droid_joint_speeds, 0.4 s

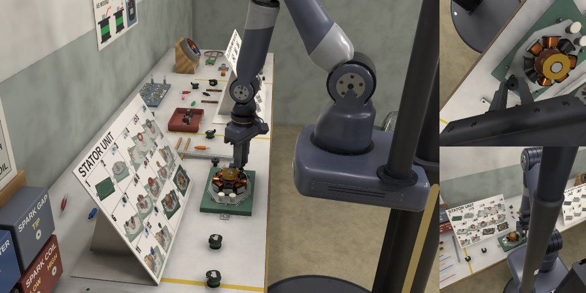R joints 4 45 125 0 10 20, 329 -18 862, 1 0 -100, 41 91 0, 24. Torso joints 587. Base. Camera 148 1086 1483, 19 -87 -46, -97 -22 2

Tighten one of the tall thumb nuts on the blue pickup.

[-0.02, 0.00, 0.01, -0.02, -0.01, 0.55, 0.86, 0.000, 0.000, 0.000, 0.000]
